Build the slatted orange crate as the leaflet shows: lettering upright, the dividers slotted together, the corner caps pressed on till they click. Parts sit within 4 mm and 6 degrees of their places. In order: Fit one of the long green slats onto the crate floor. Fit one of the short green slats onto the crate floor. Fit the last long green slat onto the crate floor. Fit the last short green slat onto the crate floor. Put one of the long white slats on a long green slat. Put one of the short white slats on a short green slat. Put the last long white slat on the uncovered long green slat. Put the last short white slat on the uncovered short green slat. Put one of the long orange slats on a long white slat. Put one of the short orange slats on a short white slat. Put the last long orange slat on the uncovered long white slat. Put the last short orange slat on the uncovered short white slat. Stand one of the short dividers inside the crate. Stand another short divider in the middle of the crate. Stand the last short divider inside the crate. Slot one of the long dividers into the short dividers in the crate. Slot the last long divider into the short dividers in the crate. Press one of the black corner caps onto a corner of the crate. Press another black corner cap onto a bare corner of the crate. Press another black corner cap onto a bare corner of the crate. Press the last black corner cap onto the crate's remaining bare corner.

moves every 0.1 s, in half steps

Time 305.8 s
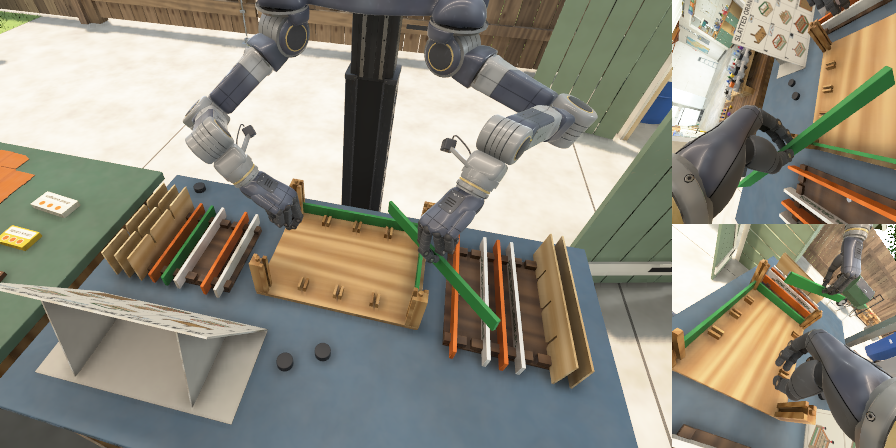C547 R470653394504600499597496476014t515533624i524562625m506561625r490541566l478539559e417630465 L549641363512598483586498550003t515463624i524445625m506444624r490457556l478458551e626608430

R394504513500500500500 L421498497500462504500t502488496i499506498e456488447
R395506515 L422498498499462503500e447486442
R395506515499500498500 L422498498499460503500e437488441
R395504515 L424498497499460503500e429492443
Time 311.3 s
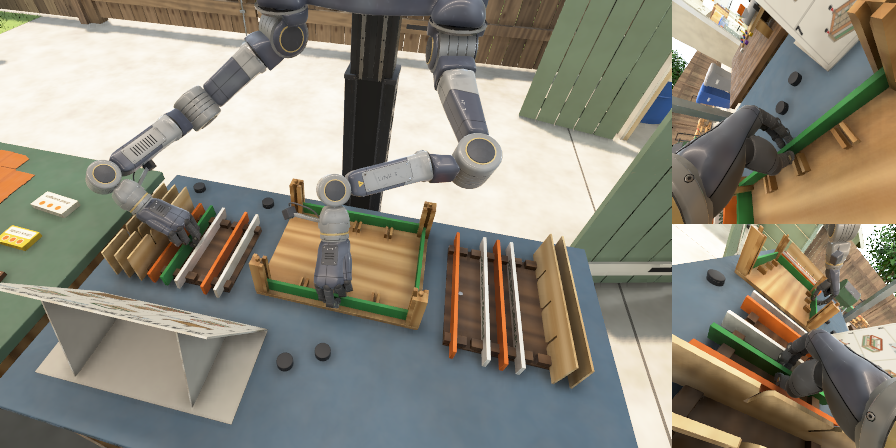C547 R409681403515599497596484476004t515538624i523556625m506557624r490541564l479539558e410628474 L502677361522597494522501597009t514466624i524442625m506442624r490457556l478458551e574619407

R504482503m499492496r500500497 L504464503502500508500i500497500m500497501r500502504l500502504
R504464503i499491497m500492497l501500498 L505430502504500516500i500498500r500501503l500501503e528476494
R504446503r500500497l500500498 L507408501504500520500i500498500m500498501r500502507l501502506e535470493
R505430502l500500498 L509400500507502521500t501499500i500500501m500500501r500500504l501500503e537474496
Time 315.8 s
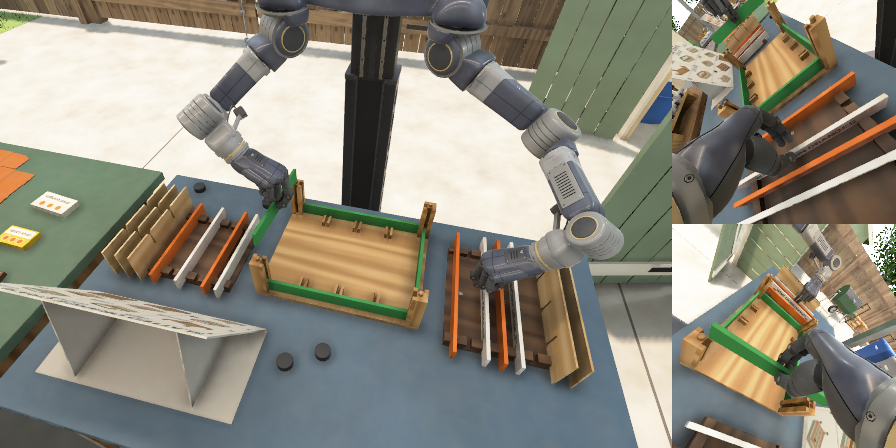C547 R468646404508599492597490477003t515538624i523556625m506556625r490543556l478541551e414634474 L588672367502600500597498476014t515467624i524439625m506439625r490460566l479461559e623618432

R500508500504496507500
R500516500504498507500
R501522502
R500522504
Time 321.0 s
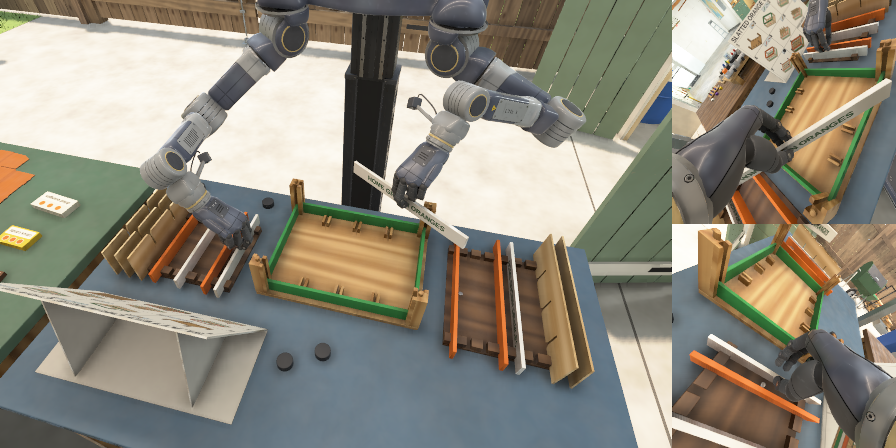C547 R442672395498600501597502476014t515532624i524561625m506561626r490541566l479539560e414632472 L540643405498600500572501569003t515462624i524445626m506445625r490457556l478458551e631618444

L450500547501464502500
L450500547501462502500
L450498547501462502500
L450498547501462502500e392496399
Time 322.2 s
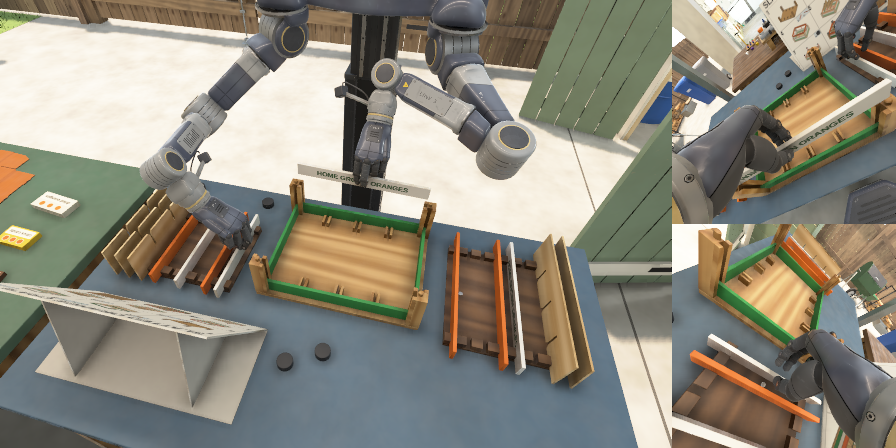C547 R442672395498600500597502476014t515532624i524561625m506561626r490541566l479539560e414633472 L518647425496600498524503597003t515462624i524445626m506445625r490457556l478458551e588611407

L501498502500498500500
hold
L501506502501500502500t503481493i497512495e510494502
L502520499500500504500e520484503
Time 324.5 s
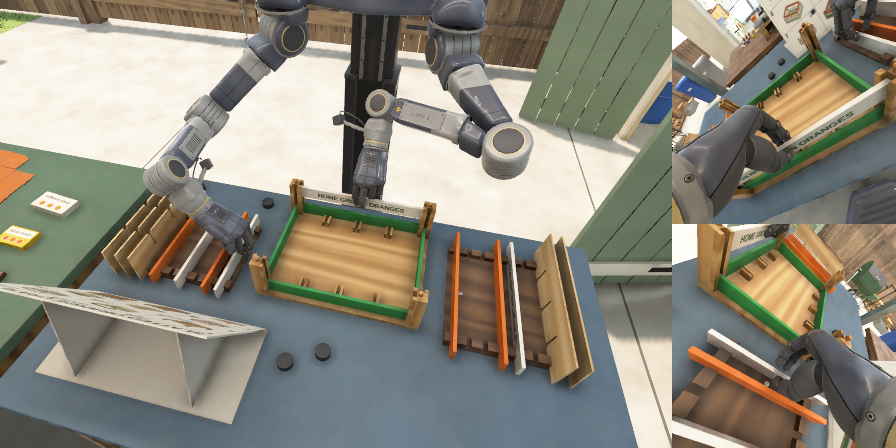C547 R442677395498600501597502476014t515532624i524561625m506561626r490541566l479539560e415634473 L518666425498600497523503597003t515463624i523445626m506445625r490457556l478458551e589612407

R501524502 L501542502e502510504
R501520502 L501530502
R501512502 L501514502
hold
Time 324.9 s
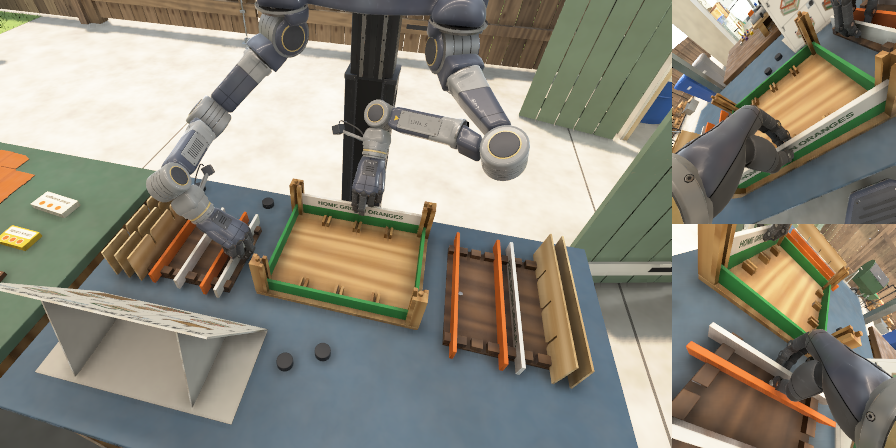C547 R442681395498600501597502476014t515532624i524561625m506561626r490541566l479539560e416635473 L518671425498600497523503597003t514463624i522445625m506445625r490457556l478458551e589614408

hold
Rt500503500i500496500m500495499 Lt502485495i499508497m500507497
Ri500495500 Lt501495499i500503499m500502499
R503500501t500503501m500495500 Lt500501500i500499500m500499500
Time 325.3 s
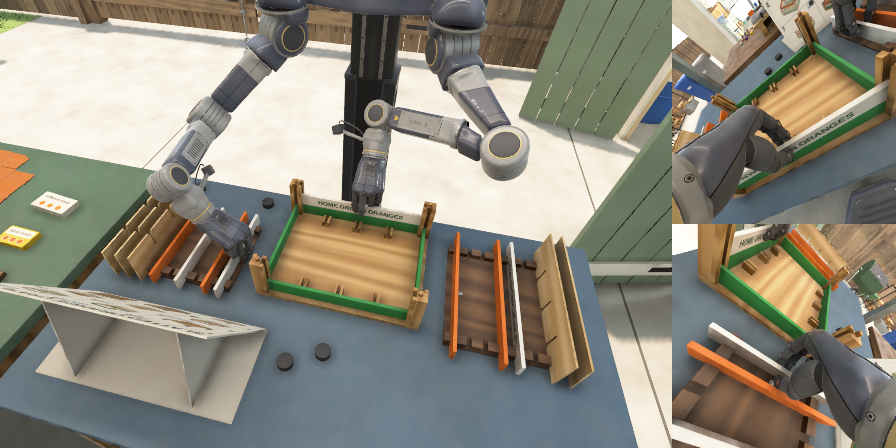C547 R442681395498600500597502476009t515534624i524558625m506558625r490541566l479539560e416635473 L518671425498600497523503597003t514463624i523445626m506445625r490457556l478458551e589614408

Rt500503500i500495500m500496500 Lt500502500i500498500m500498500
Rt500504500i500495500m500496500 Lt500503500i500497500m500497500
Rt500499500i499495500m501500500 Lt500504500i500496500m500496500
Rt501508498i499497499m500497499 Lt501505500i500494500m500495500r500500503l500502504
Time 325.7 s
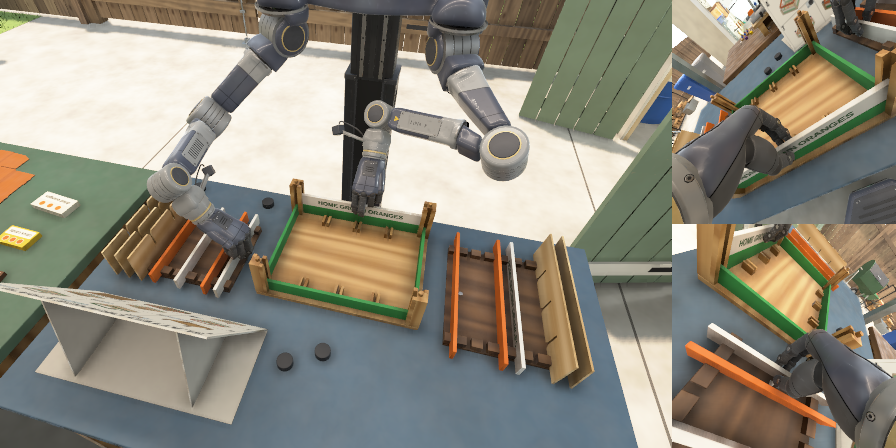C547 R442681395498600500597502476006t515534625i524554626m506555626r490541566l479539560e416635473 L518671425498600497523503597012t514467625i523441626m506441625r490457556l478458551e589614408

R499498503t502516495i498495497m500494497r500500497l501500497 Lt501503500m500496500r500501504l500501503
Rt503522491i498492495m499491495 Li501497500r500502507l501502506
Rt502520492i498491496r500500497 L501498502r500501504l501500503
Rt502520492i497489496m499490495r500500497l501500497 Lr500499504l500500503
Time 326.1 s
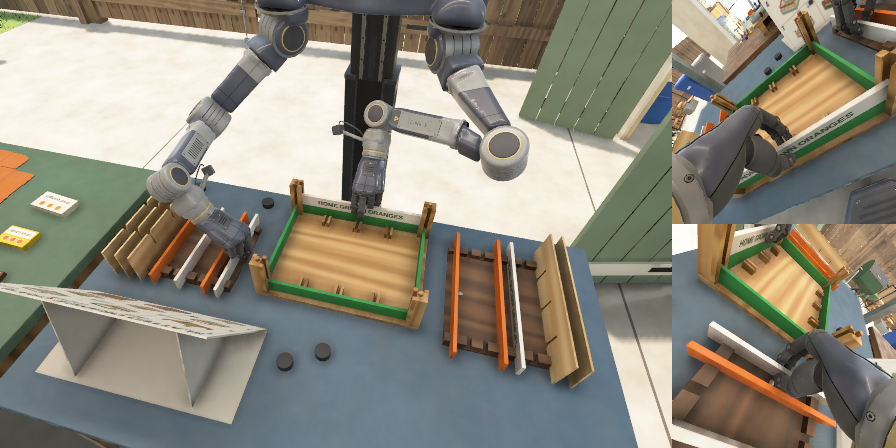C547 R442681395498600500597502476003t515538624i524555625m506555625r490541563l479539557e416635473 L518671425498600498523503597017t515470625i524437626m506438625r490459562l478460556e589614408

Rt502519493i497489496 Lr500500502l500500502
Rr500500497 Lr500500502
Rr500501497l500500498
L501494502r500500501l501500501
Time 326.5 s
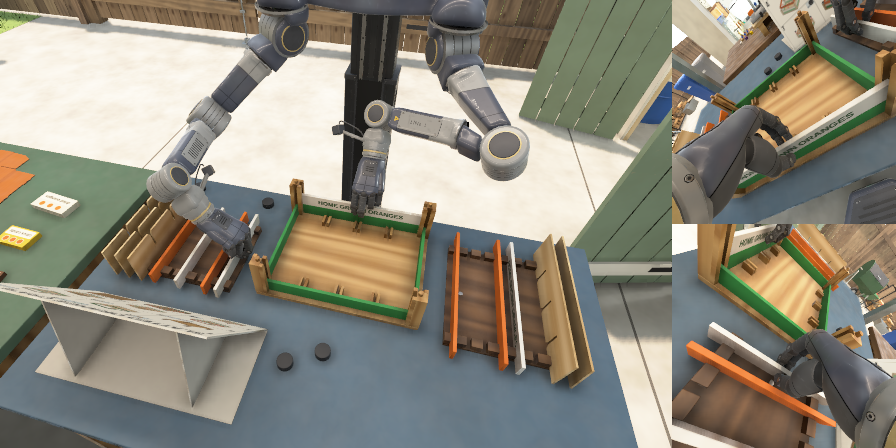C547 R442681395498600500597502476003t515537624i523555625m507555625r490541559l479539554e416635473 L518671425498600498523503597017t515470625i524437626m506438625r490459565l478460558e589614408

L501466502502500499500r500501501
R501496502r500501498l500501498 L501434502
R501484502 L503414501503502496500r500501501l500501501e496470488
R501468502 L507408496503506496500t500498500i500501500e503446485
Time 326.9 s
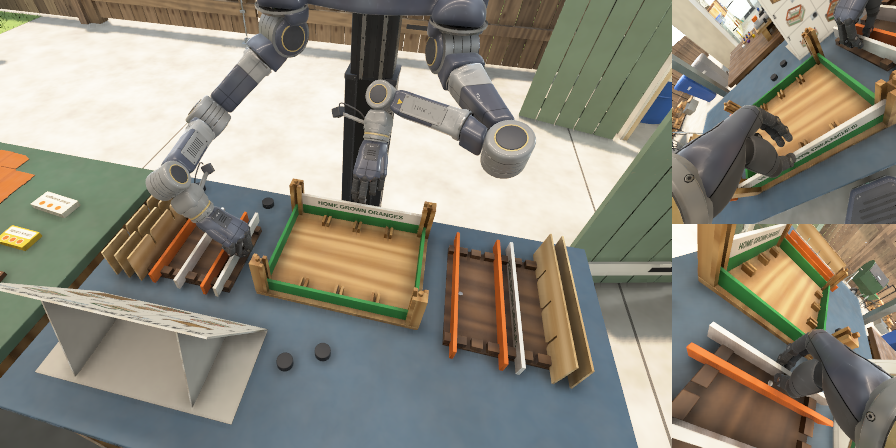C547 R442679395498600500597502476003t515537624i523555625m507555625r490542557l479540552e416635473 L518656425500600499524501597017t515470625i524437626m506438625r490460566l479461559e589611407

R501452502r499501498l500501499 L527432483502516499500t500494498i500503499m500502499r500500499l500501500e566438505
R501438502 L552464470500528500500t500499500i500501500m501500500r500500501e634446544
R504422503 L566488463501534502500m501501500r500500501l501500500e668456585
R505410504 L570502461499536503500t500502501r500500501e664460617
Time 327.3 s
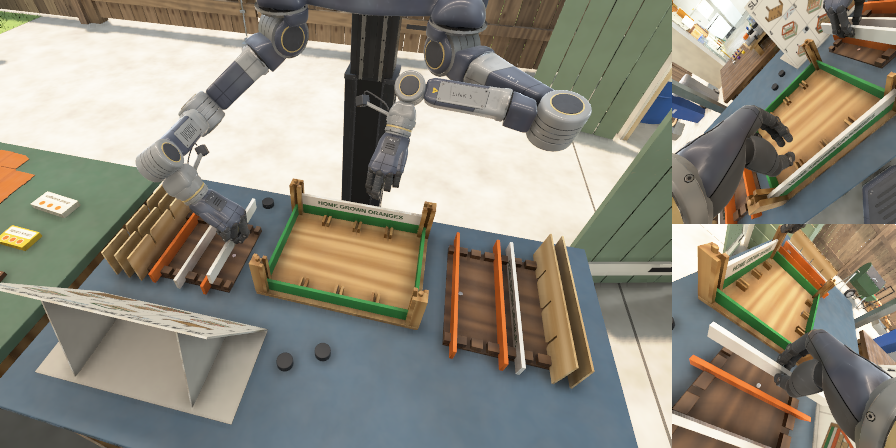C547 R442664395498600500597502476003t515537624i523555625m507555625r489543556l478541551e413631472 L529649417499600500544500590015t515468624i524438625m507438625r490460566l479461559e612599415

R504402503 L568506462499536503500e638460632
R507402501 L566506463499536503500e608452635
R535422497e495476487 L565506461499536503500e576440621
R563446496e506480472 L565506461499536503500e545428598
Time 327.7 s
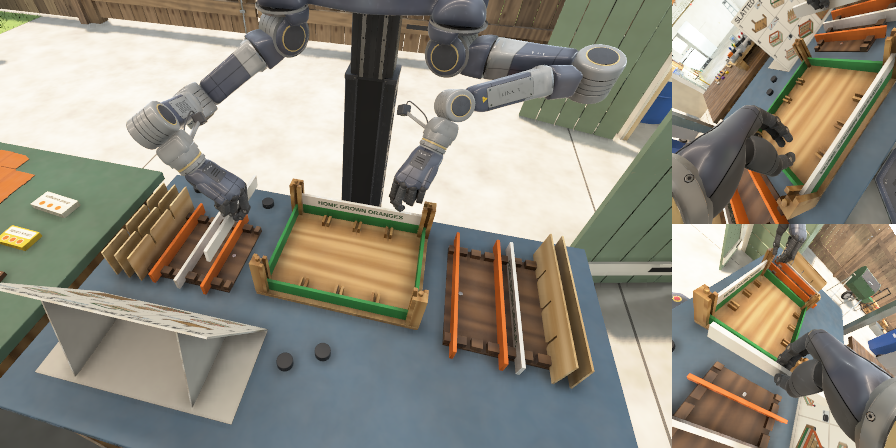C547 R448645394498600500597502476003t515537624i523555625m507555625r489543556l478541551e410623467 L544651409498600501566501575015t515468625i524438626m507439625r490460566l479461559e637587442

R579470494499500498500e512490471 L560504464499534503500e521422568
R582490493e518500474 L555502466497530504500e502424542
R583500494 L552502466496528502500e506470533
R581500495497500499500 L554502465496528502500e518542538
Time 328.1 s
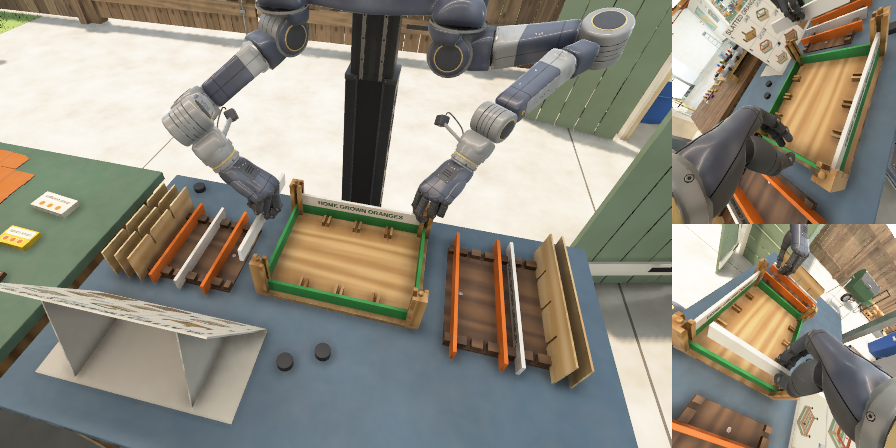C547 R463643392498600500597502476003t515537624i523555625m507555625r489543556l478541551e414622461 L555652401497600500580502560015t515468625i524438626m507439625r490460566l479461559e640574454

R586498495 L555504466499532503500e521588534
R594498493497500499500 L559504466499536503500e512588518
R598498493 L563506464498536501500
R598498493 L562506463498536501500
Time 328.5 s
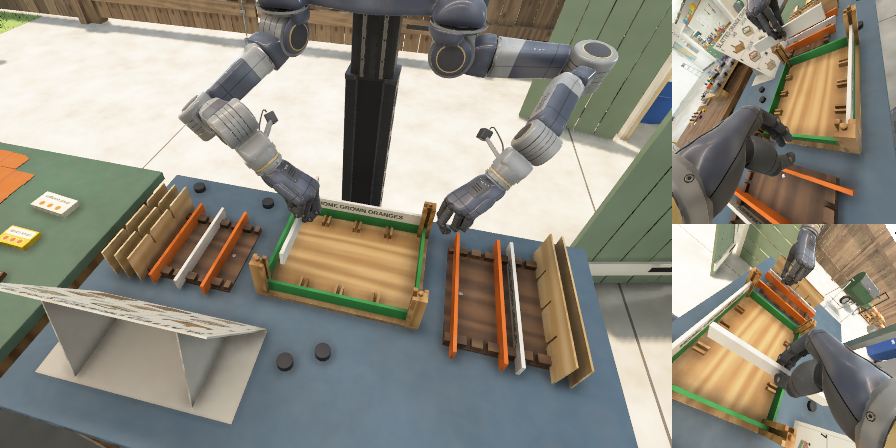C547 R484643390498600498597501476003t515537624i523555625m507555625r489543556l478541551e420622453 L568653393495600500592505539015t515468625i524438626m507439625r490460566l479461559e643591460

R598498493496500497500 L562504463498538501500
R598498493e545492460 L563504462498538501500e489524463
R599498495e548488459 L563504462498536501500e485512454
R599498495496500497500e554488460 L563504460498536501500e481508447
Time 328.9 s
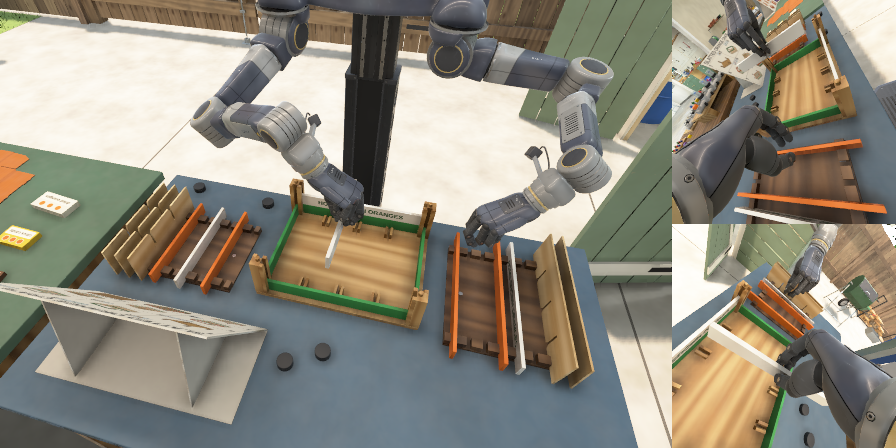C547 R509643388499600497597500476003t515537624i523555625m507555625r489543556l478541551e431620444 L584654382493600501599507509015t515468625i524438626m507439625r490460566l479461559e641598454

R599500495e557488463 L563506460498536501500e477506440
R598498493e563486464 L565508461498536501500e472504435
R598498493e568484466 L564512463498534501500e467504434
R598498493496500497500e570482470 L555522471499526503500
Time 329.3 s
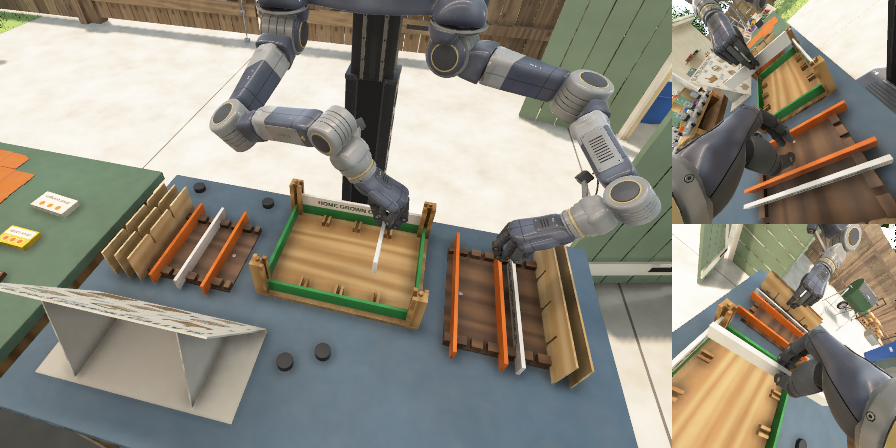C547 R529643385500600496597499476003t515537624i523555625m507555625r489543556l478541551e445617435 L596656374491600502598509485015t515468625i524438626m507439625r490460566l479461559e635599441

R599498495 L548536479501518506500
R593498496496500497500 L539548488502510508500
R582500497 L530552493500502509500
R555512498 L525550496502500508500
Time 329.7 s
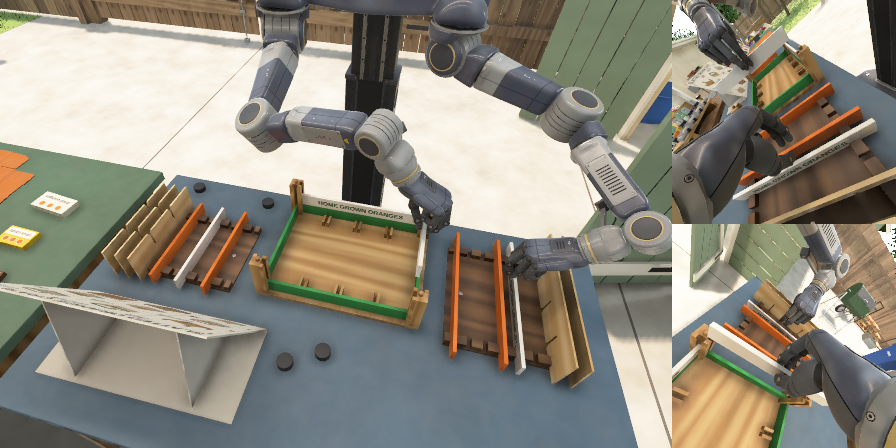C547 R551644383501600494597498477003t515537624i523555625m507555625r489543556l478541551e460613431 L605668370484599504596517477015t515468625i524438626m507439625r490460566l479461559e629605433

R527520499 L519542497501500506500
R507516501 L507522501500500504500
hold
L499496503
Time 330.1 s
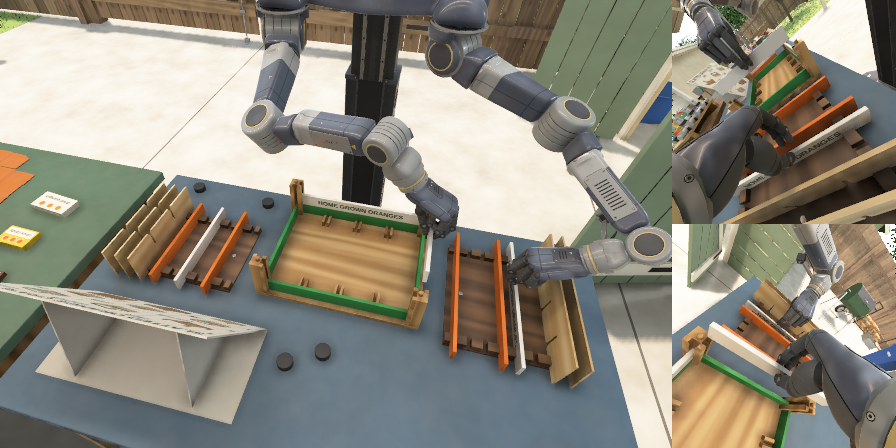C547 R553646383501600494597497476003t515537624i523555625m507555625r489543556l478541551e464614431 L607672370480598505595520477015t515468625i524438626m507439625r490460566l479461559e625609429

hold
hold
hold
hold
L496496505
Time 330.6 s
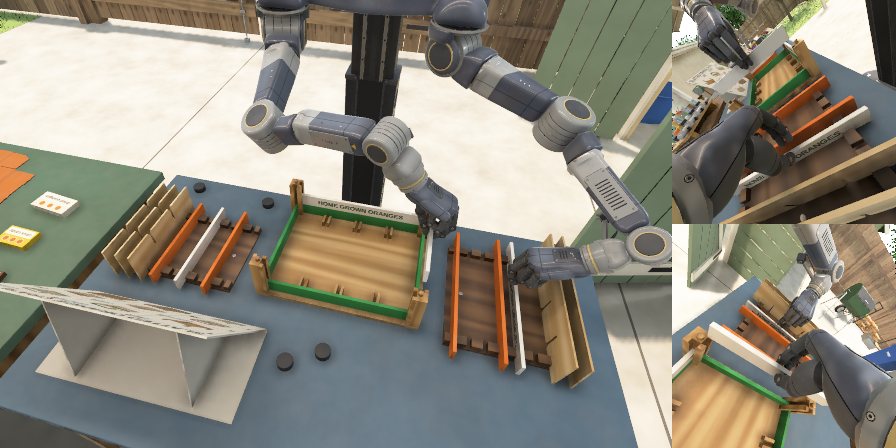C547 R553646383501600494597497476003t515537624i523555625m507555625r489543556l478541551e464614431 L607672370481598505595520477015t515468625i524438626m507439625r490460566l479461559e625608429

R497496504 L496496505
hold
hold
R496500502
R496514502498500501500
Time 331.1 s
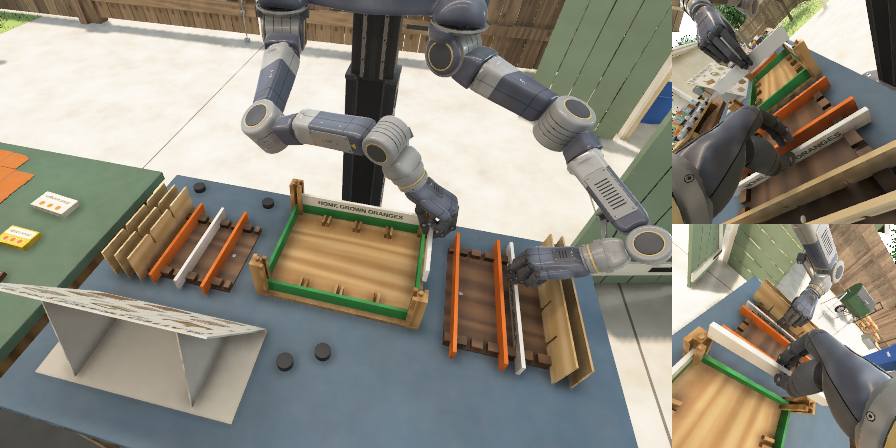C547 R553646383501600494597497476003t515537624i523555625m507555625r489543556l478541551e463614431 L607672370481598505595520477015t515468625i524438626m507439625r490460566l479461559e625608429

R497526504497500504500
R497528504
R499522503e500502500
R500518504502498499500
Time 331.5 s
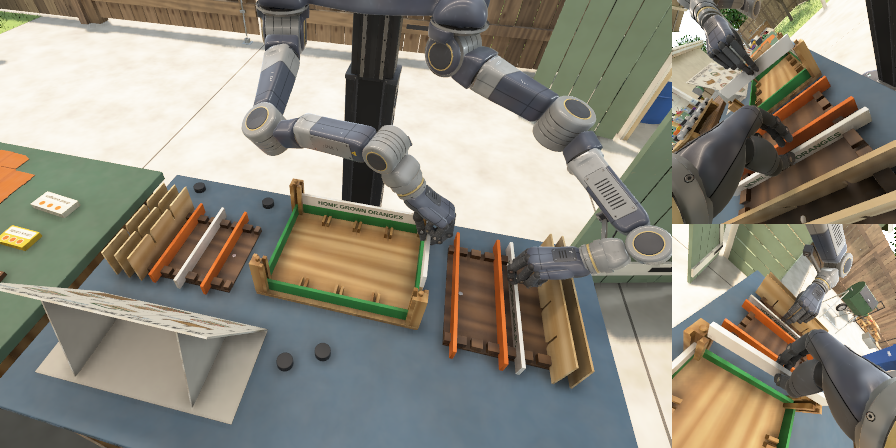C547 R553652383499600493597499476003t515537624i523555625m507555625r489543556l478541551e463616431 L607672370481598505595520477015t515468625i524438626m507439625r490460566l479461559e625609429

R498514505504500500500
R499514503506500499500
R497514499508500498500
R498508501508500498500
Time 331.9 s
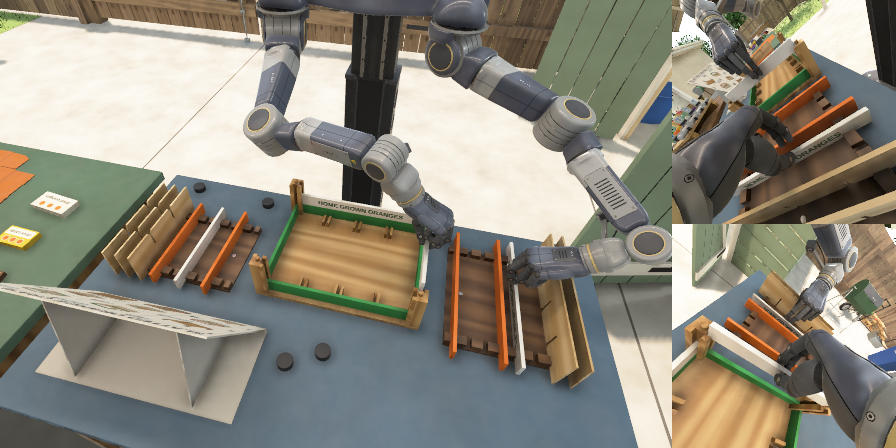C547 R553656383500600498597499477003t515537624i523555625m507555625r489543556l478541551e464617432 L607672370481598505595520477015t515468625i524438626m507439625r490460566l479461559e625609429

hold
hold
R496498502
R496502502 L497498504
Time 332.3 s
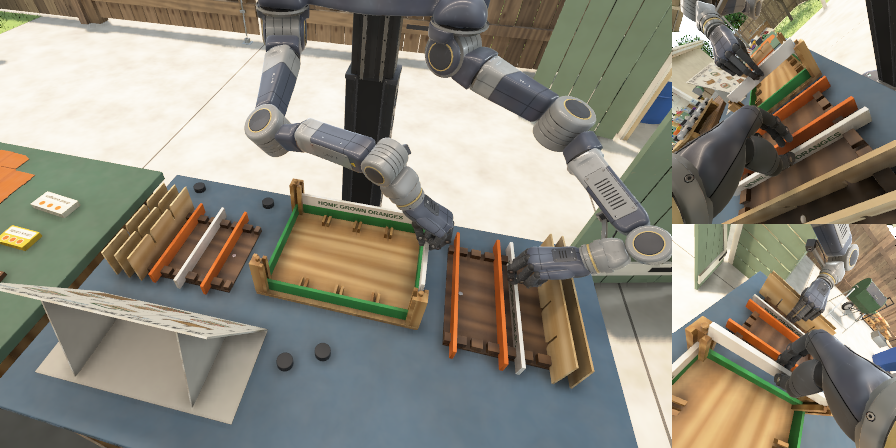C547 R553656383501600499597499477003t515537624i523555625m507555625r489543556l478541551e465618432 L607672370481598505595520477015t515468625i524438626m507439625r490460566l479461559e625609429

R498522501 L495508503499500498500
R498544501 L495518503
R499554503 L495522503
R499550503500500500500 L497520504
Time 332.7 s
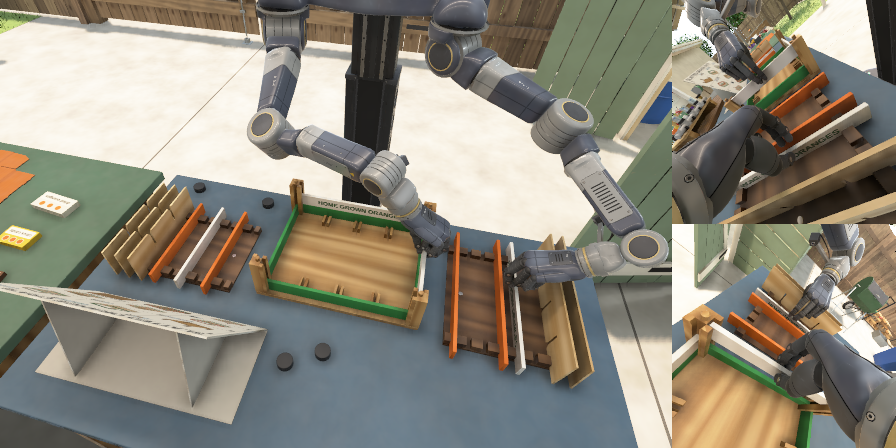C547 R553663383501600499597499477003t515537624i523555625m507555625r489543556l478541551e465621433 L607675370481598504595519477015t515468625i524438626m507439625r490460566l479461559e624610429

R499542503 L497518504
R499530503500500500500t501514495i499493497m499492496l500501500 L497516504t500495500i500505500m500504500
Rt500505499i500497499m500497499l500501500 L497514504t500494500m500505500
Rt500499500i500501500m500501500l500499500 L499510503i500506500
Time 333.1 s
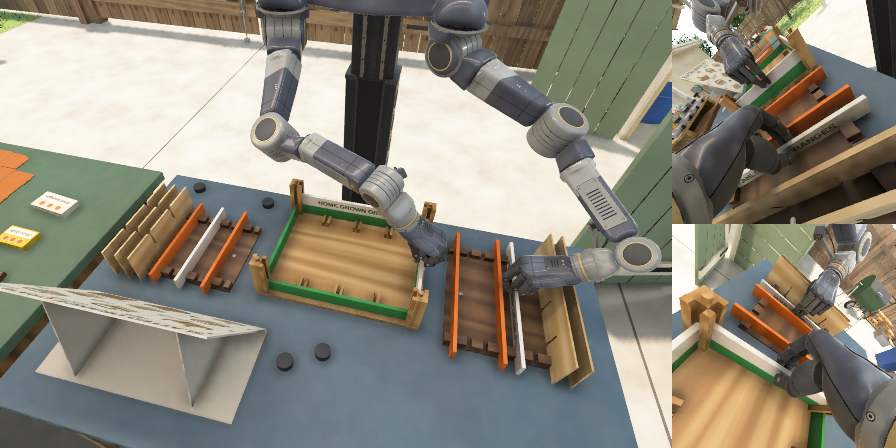C547 R553671383501600500597499477003t515537624i524555625m506555625r489543556l478542551e466624435 L607680370481598504595519477008t515465625i524442626m507442625r490460566l479461559e622612428

Rt500498500i499502500m500502500l500499500 Lt500495500i500506500m500505500
Rt500497500i500504500m500504500 L497500504t500499500i500503500m499500500
Rt500496500i500504500m500504500 Lt501491497i499504498m499503498r500500499l500500499
R499494503t500495500i500506500m500506500r500499504l501500501 Lt502483493i498507496m499506496r500500497l500500498
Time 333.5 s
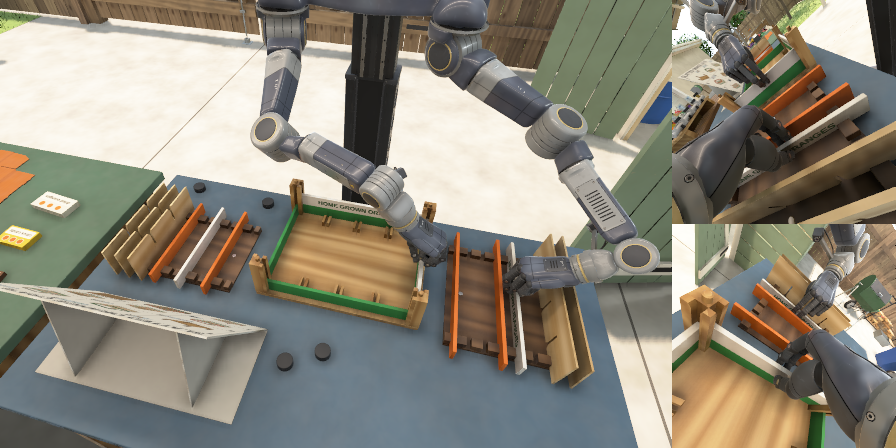C547 R553671383500600500597499477010t514533624i524559625m507559625r489543556l477541551e466624435 L607680370481598504595519477005t515464625i524444626m506443625r490460566l479461559e622613427

R497464504t500498500l501499505 Lt502478491i497509495m499509495l501500497
R497430504r501498507l501499504e493466483 L497496504t502480492r500500497
R495408503r500499504 L497482504i498510496r500500497l501499497e503486494
R493406504r500500502l501499505 L497468504m500509496r500500497e509480500
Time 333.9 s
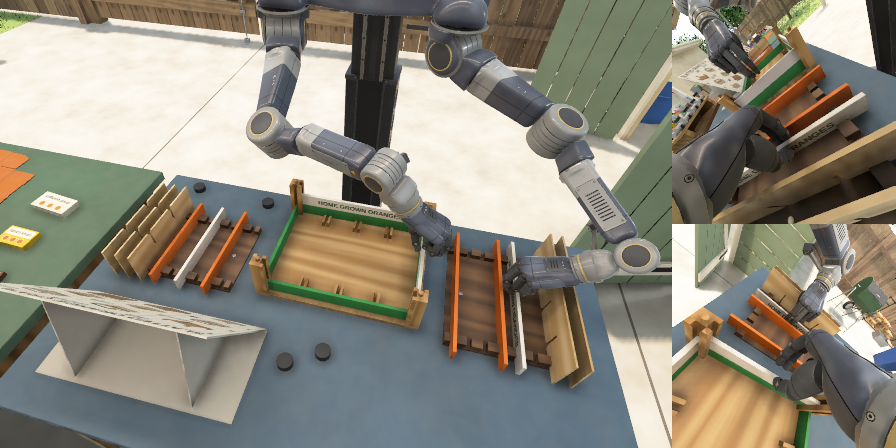C547 R553659383500600500597499477017t515531624i523563625m506563625r490541562l478540555e465618432 L607679370481598505595519477003t515462624i523444625m505444625r490460563l479461556e623611427

R496440505r500500502 L497476504r500500497l500500498e504498503
R497480504r500500502 L497490504r500500497l500500498e496512497
Rr500500502 Le492518498
Rr500500502 L498498501500502500500r500499497l500499498e486520494
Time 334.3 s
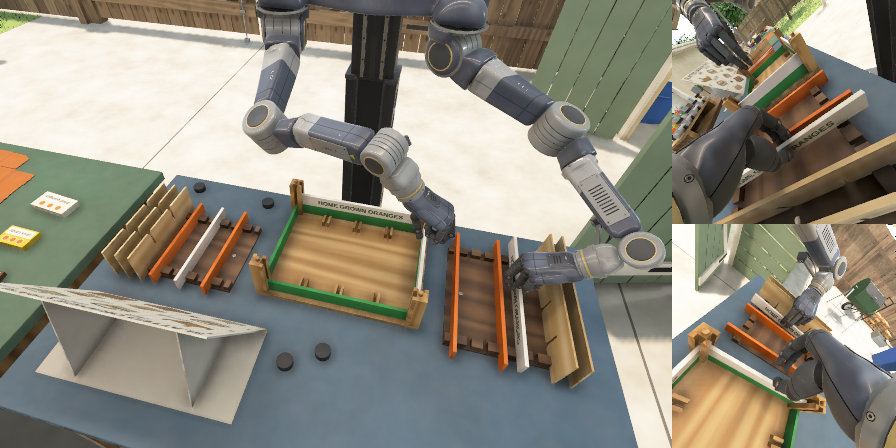C547 R552651383501600500597499477017t515531624i523563625m506563625r490541564l479539559e464615431 L607676370482598504595519477003t515462624i524444625m506444625r490460559l479460553e623612429

R490496503t501502500i500499500 L497490504e492514498
R455488508t501506498i500497499m500498499l500500499 L497464504e506492506
R418482512t500501500i500499500m500499500l500501500 L494436506r500499499l500499499e518478513
R398490513i500499500m500499500 L475418509e525476521
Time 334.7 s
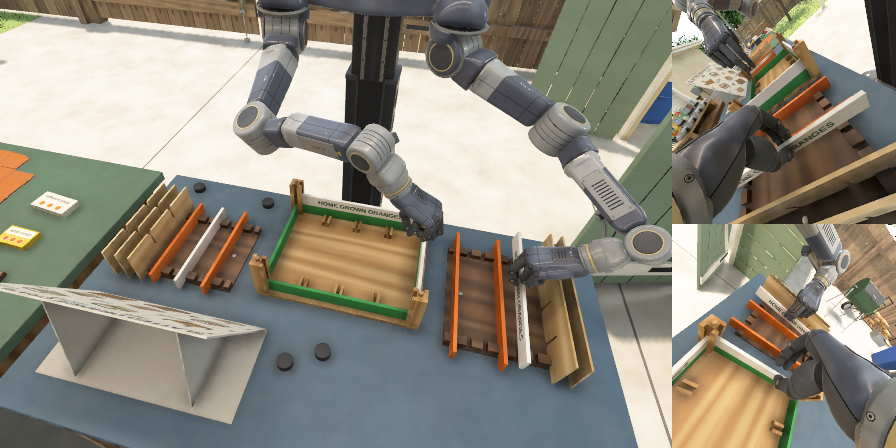C547 R543649384501600499597499477012t515535623i523561625m506562625r490541566l479539559e456616432 L606670370482598505595519476003t515462624i524444625m506444625r490459557l479459552e625612431

R395502515l500500501 L459410513e526478523
R397506514500500500500 L447410515r499499499l500499499e522478520
R397506514 L436416516500498500500
R397506514 L425426513500490500500
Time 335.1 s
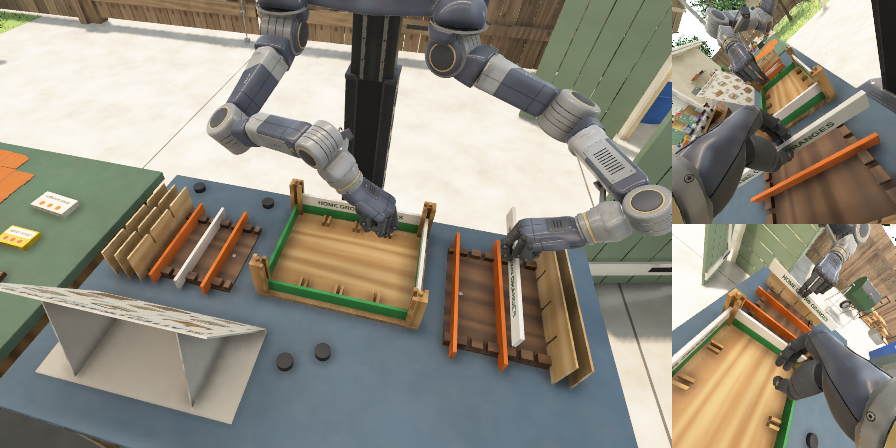C547 R520650387501600499597499477014t515532624i523561625m506562625r490541566l478539560e439622440 L595651372482598504595518477003t515462624i524444625m506444625r490458556l478458551e631607436

R396506512 L418442507502480499500
R396506512500500500500e444514543 L415466502503472501500
R396504512e448510543 L417486497503466501500
R397506514e454512545 L419496493501462502500
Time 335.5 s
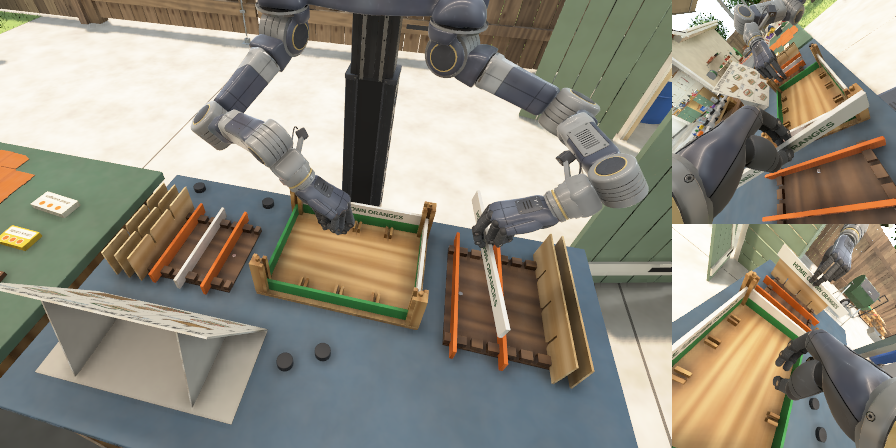C547 R498651390501600499597499476014t515532624i523561625m506562625r490541566l478539560e427626451 L577642373482598502598518496003t515462624i524444625m506444625r490458556l478458551e632609439

R398506513e458510545 L421498492500460500500
R397506514e463506545 L421498492502462499500
R397504514502500499500e466504543 L421500492502462499500
R396506512e469502539 L421502492502462499500
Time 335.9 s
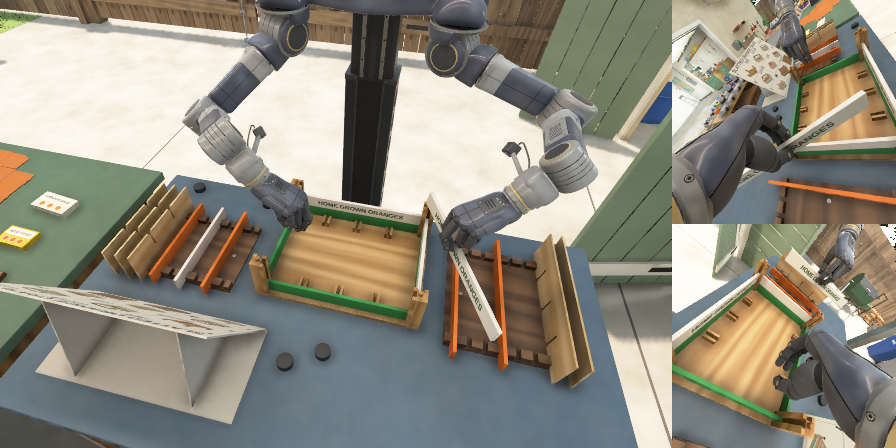C547 R475653393502600499597498476014t515532624i523561625m506562625r490541566l478539560e418629461 L560642371483599499595517525003t515462624i524444625m506444625r490458556l478458551e632610440

R396506512500500500500e471500538 L421500492502462499500
R396506512e473496535 L421498492500460500500
R398504513e476494531 L419498493500460500500e484480466
R398504513500500500500e477490526 L420498495502462499500
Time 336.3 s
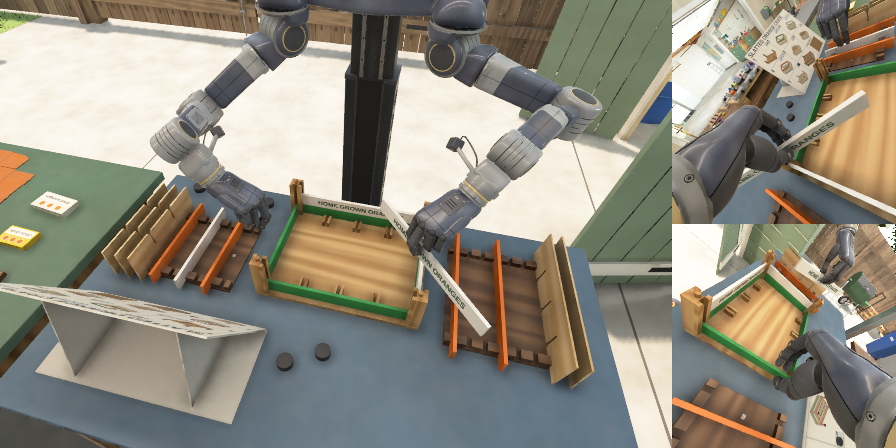C547 R452654395502600499597498476014t515532624i523561625m506562625r490541566l478539560e412628470 L542643369485599495584515552003t515462624i524444625m506444625r490458556l478458551e630606434

R397506512e480486522 L421498492502462499500
R398508513e482484517 L421500492502462499500
R403512513500500500500e484486513 L421500492502462499500
R422522512e491492509 L421498492500460500500
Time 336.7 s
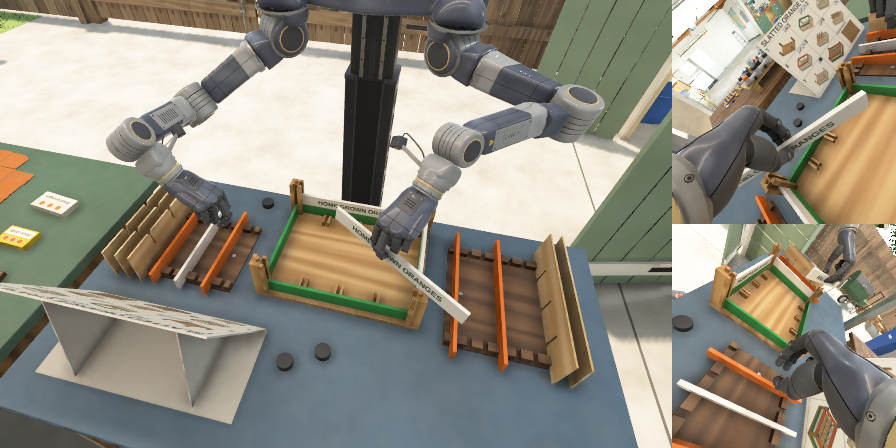C547 R430656398503600499597497476014t515532624i523561625m506562625r490541566l478539560e408626474 L525643367488599493567513573003t515462624i524444625m506444625r490458556l478458551e621599422

R442536510499500498500e497500506 L423498491500460500500
R460548510 L423498491502460499500
R471554509499500498500 L423496491502460499500
R476552506499500498500 L423496491500462500500
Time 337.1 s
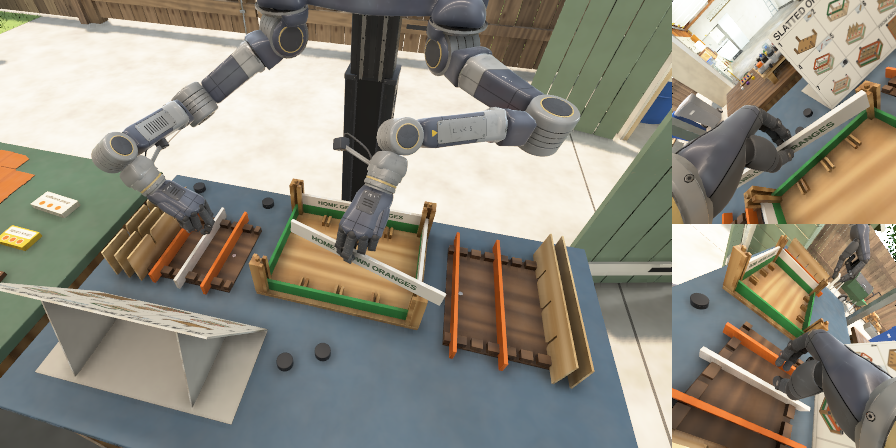C547 R420666400505600498597495477014t515532624i523561625m506562625r490541566l478539560e408627476 L507642365491599491542512590003t515462624i524444625m506444625r490458556l478458551e601598408

R482544505499502498500 L428502493500464500500
R491524505 L448514496500474500500
R499504503500500500500 L472522499500486500500
R504496503 L494516501500494500500
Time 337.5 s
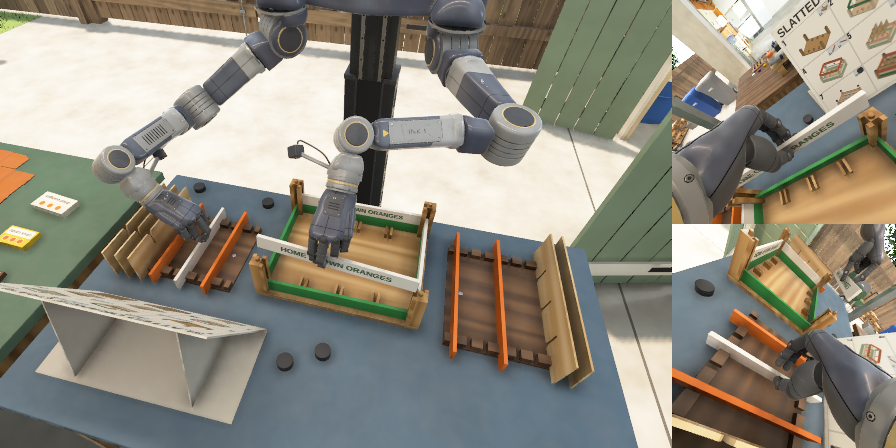C547 R416673401506600498597494476014t515532624i523561625m506562625r490541566l478539560e409629477 L495645363493599490524511596003t515462624i524444625m506444625r490458556l478458551e584600403

L501504502
hold
hold
hold
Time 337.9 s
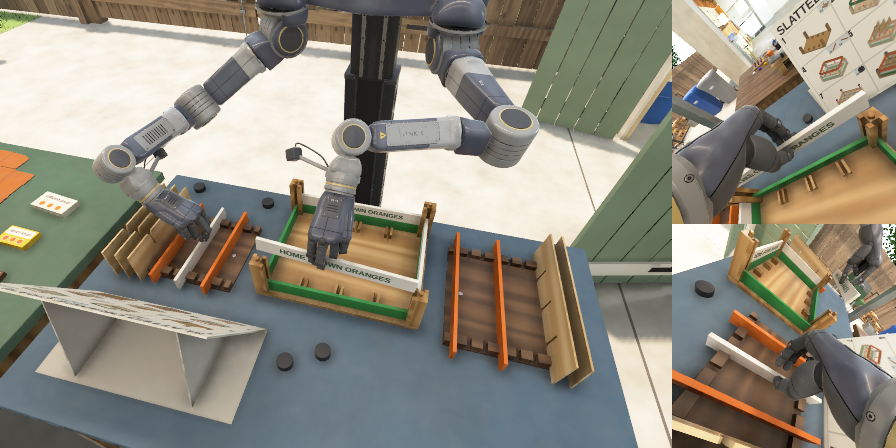C547 R417672401506600498597494476014t515532624i523561625m506562625r490541566l478539560e409629477 L495646363493599490523511597003t515462624i524444625m506444625r490458556l478458551e584600403

hold
R504498500 L505498502
R507496501 L507498501
hold
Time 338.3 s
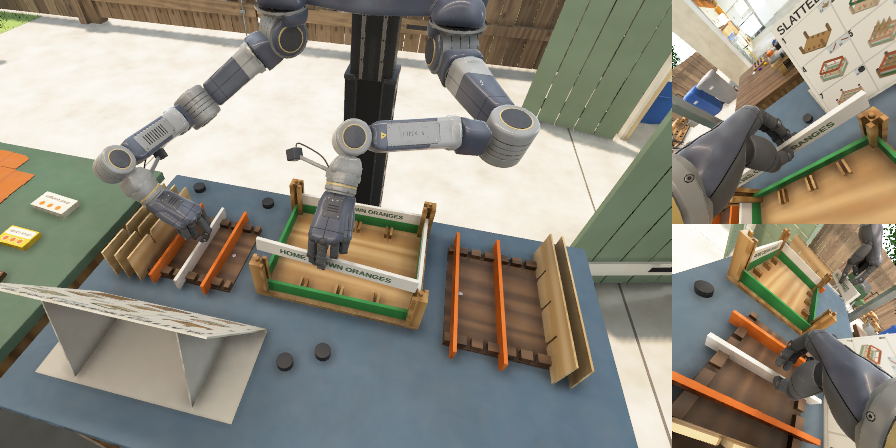C547 R417672400506600498597494476014t515532624i523561625m506562625r490541566l478539560e409629477 L495646363493599490523511597003t515462624i524444625m506444625r490458556l478458551e584600403

hold
R501500502 L501500502
L501504502503498496500
L501508502504498491500
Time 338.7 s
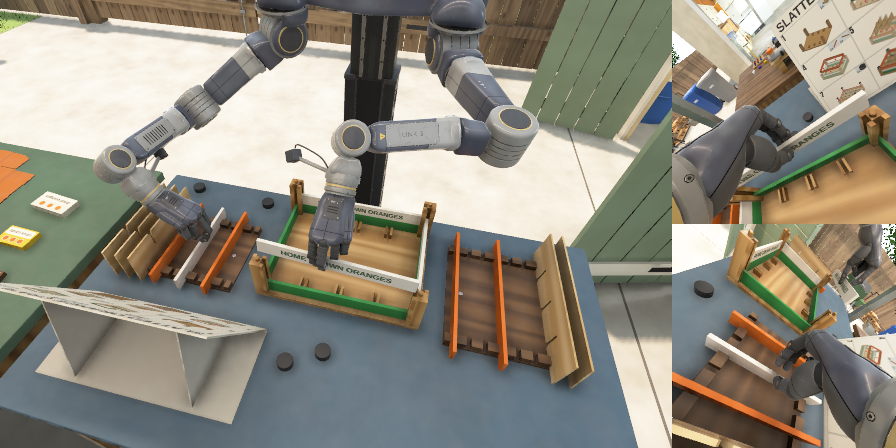C547 R417672400506600498597494476014t515532624i523561625m506562625r490541566l478539560e409629477 L495647363496600491523510597003t515462624i524444625m506444625r490458556l478458551e583600403

L501514502503498494500e485496497
L504522503501498497500e493500499
L504522503
L504518503
